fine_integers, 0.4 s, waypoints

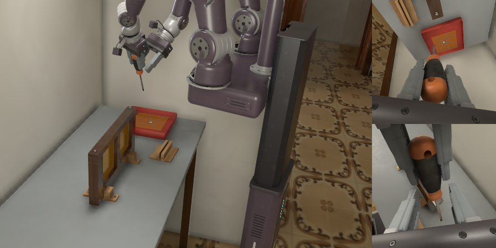R 407 -56 384, 31 64 -70, 95 -24 21, 49. L 411 -20 404, 7 -47 -88, 95 -25 21, 33. Base. Camera -326 1354 928, 32 -84 -44, -92 -39 8
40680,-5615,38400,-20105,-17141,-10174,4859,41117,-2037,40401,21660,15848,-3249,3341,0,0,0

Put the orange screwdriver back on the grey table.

41144,-4841,37590,-20123,-17144,-10217,4859,41136,-2041,40418,21654,15838,-3260,0,8,-11,0
